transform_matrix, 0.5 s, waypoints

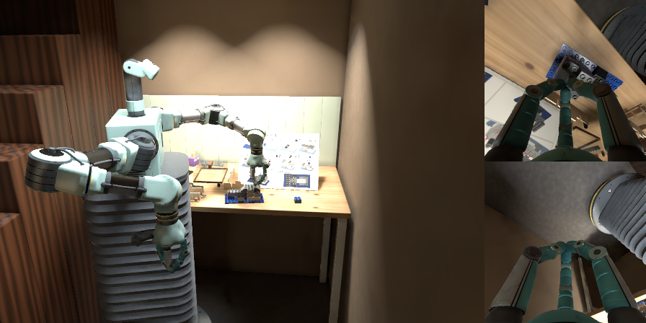R 149 -518 170, 1 -1 -100, 14 99 0, 0, tips 0 -7 146, 7 5 146, -6 5 146. L 526 222 92, 0 0 -100, -58 -82 0, 6, tips 0 13 147, 8 -4 147, -9 -5 147. Base. Camera 226 -1427 810, 13 93 -34, 99 -14 -1
right matrix: -0.991 0.137 0.007 0.149 0.137 0.991 -0.005 -0.518 -0.007 -0.004 -1.000 0.170; gripper: 0.000; thumb: 0.000 -0.007 0.146; index: 0.007 0.005 0.146; middle: -0.006 0.005 0.146
left matrix: 0.818 -0.576 0.004 0.526 -0.576 -0.818 0.002 0.222 0.002 -0.003 -1.000 0.092; gripper: 0.006; thumb: 0.000 0.013 0.147; index: 0.008 -0.004 0.147; middle: -0.009 -0.005 0.147
base: 0.000 0.000 0.000

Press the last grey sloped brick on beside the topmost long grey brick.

right matrix: -0.991 0.137 0.006 0.149 0.137 0.991 -0.006 -0.518 -0.007 -0.005 -1.000 0.170; thumb: 0.000 -0.003 0.144; index: 0.003 0.004 0.144; middle: -0.002 0.002 0.144
left matrix: 0.818 -0.576 0.003 0.522 -0.576 -0.818 0.001 0.223 0.002 -0.003 -1.000 0.082; gripper: 0.000; thumb: 0.000 0.005 0.146; index: 0.002 -0.001 0.145; middle: -0.003 -0.002 0.145
